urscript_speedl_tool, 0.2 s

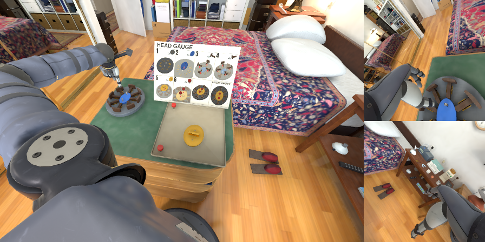R 476 259 163, 0 100 0, 97 0 23, 96, tips 15 -12 123, 21 106 124, 4 106 125, -13 107 122, -28 104 102. L -352 455 665, 0 100 0, 51 0 -86, 52, tips 15 -7 126, 17 -91 128, 4 -57 110, -10 -40 65, -22 -40 59. Base. Camera 553, 0 77 64, 100 0 0

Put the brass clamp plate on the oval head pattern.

speedl(in_tool([0.000, 0.000, 0.000, 0.00, 0.00, 0.00]), a=5) # right
rq_move(0) # right
set_thumb([0.000, 0.000, 0.000]) # right
set_index([0.000, 0.000, 0.000]) # right
set_middle([0.000, 0.000, 0.000]) # right
set_ring([0.000, 0.000, 0.000]) # right
set_little([0.000, 0.000, 0.000]) # right
speedl(in_tool([0.000, 0.000, 0.000, 0.00, 0.00, 0.00]), a=5) # left
rq_move(0) # left
set_thumb([0.000, 0.029, -0.009]) # left
set_index([0.016, -0.026, -0.009]) # left
set_middle([0.005, -0.105, 0.013]) # left
set_ring([0.000, 0.000, 0.000]) # left
set_little([0.004, 0.005, 0.005]) # left
set_base([0.000, 0.000, 0.00])
